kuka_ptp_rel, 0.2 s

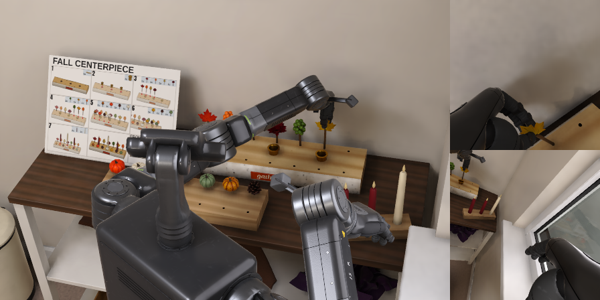R joints 46 127 23 131 136 -85 45, 188 -263 459, 0 0 -100, 100 0 0, 96, tips 15 -12 123, 21 106 124, 4 106 125, -13 107 122, -28 104 102. L joints 82 11 -58 29 29 -64 48, 758 263 153, 9 6 -99, -88 -47 -10, 0, tips 16 -37 124, 24 -53 126, 7 -52 126, -10 -43 56, -22 -42 51. Torso joints 287. Base. Camera -560 -802 1446, 51 58 -63, 72 -69 -6

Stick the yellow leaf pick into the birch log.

L: PTP_REL {A1 -0.93, A2 0.90, A3 0.20, A4 1.76, A5 0.35, A6 0.46, A7 -0.87}
L: GRIP(0.0)
